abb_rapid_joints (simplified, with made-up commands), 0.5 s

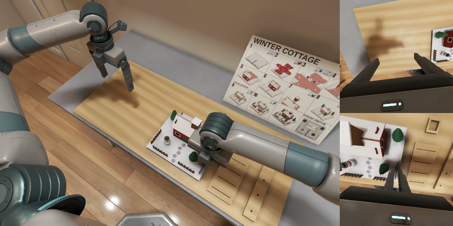R joints 91 11 -96 114 -91 85 -86, 458 44 57, 0 0 -100, 15 -99 0, 14. L joints 111 80 -98 117 99 -100 45, 458 488 177, 0 0 -100, 15 -99 0, 128. Torso joints 629. Base. Camera 212 -34 759, 39 38 -84, 67 -74 -2
T_ROB_R: MoveAbsJ [91.2,11.3,-95.6,114.1,-91.3,84.5,-85.7], v10, fine, tool0;
T_ROB_R: g_MoveTo 13.8;
T_ROB_L: MoveAbsJ [111.0,80.5,-98.0,116.5,98.6,-99.5,45.0], v10, fine, tool0;
T_ROB_L: g_MoveTo 127.9;
Set_torso [628.5];
Set_base [0.0,0.0,0.0];

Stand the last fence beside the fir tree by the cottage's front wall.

T_ROB_R: MoveAbsJ [98.7,20.4,-90.3,119.3,-81.6,88.3,-89.7], v200, fine, tool0;
T_ROB_L: MoveAbsJ [111.1,80.4,-97.9,116.5,98.7,-99.7,45.1], v10, fine, tool0;
Set_torso [627.0];
Set_base [-0.1,0.2,0.0];
